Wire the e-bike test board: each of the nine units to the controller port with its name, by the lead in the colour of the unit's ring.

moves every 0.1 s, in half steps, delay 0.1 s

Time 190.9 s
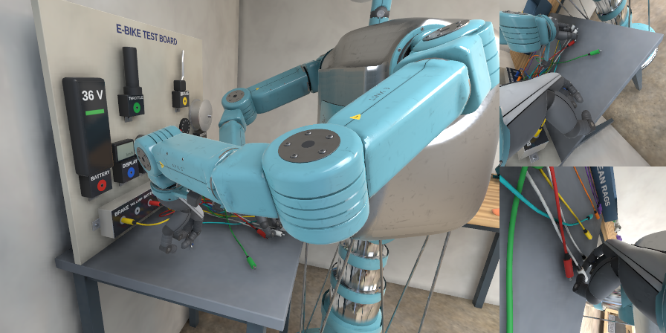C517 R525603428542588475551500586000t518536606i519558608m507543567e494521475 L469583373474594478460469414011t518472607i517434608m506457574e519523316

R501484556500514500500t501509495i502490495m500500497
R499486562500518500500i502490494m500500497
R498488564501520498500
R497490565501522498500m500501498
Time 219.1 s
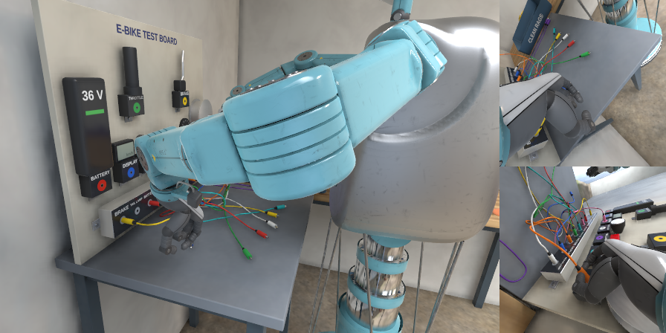C517 R463562524450585518466500406000t519536605i519557607m507545563e556488535 L469583372474594478460469414011t518472607i517434608m506457574e510509310

R504500501
R507502497
R508502496t501519489i504480485
R507500497t500515492i503483488m500501499
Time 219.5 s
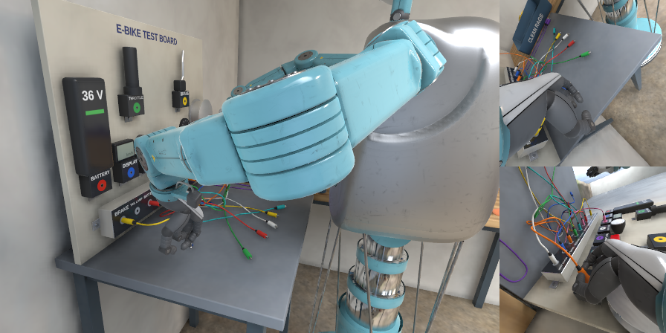C517 R464562524450585518466500406000t519536605i519557607m507545563e557487536 L469583372474594478460469414011t518472607i517434608m506457574e510509310

R507498497t500511495i503487491m500501498
R508498498t499507497i502489493
R511500498t500508497m499500500
R513500499m500500501
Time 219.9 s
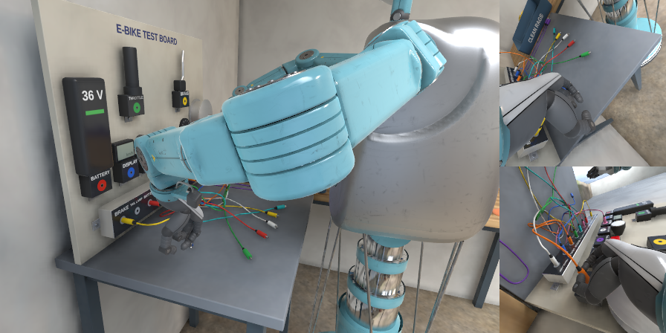C517 R466562523450585518466500406001t518535606i519557607m507546561e558486537 L469583372474594478460469414011t518472607i517434608m506457574e510509310

R508500498
hold
hold
hold
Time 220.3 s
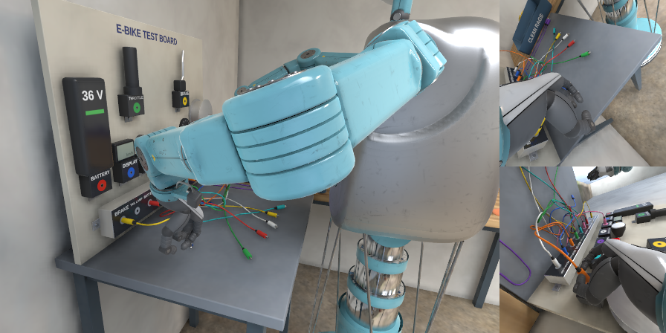C517 R467562523450585518466500406001t517535606i521557607m507546562e559486537 L469583372474594478460469414011t518472607i517434608m506457574e510509310

hold
R496504499501502503500
R493510500501504506500
R491514499503506507500
R489514498503506507500
